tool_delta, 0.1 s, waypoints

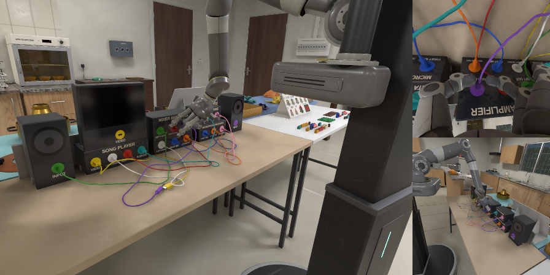R -63 328 1086, -44 86 25, -64 -11 -76, 18, tips 0 -22 158, 30 111 167, 0 19 161, -30 113 166. Base. Camera 437, 1 32 95, 100 -4 0

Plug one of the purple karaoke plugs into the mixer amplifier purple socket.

R501500501499500500499t500500500i500514490m500500500r500511492 B500500501
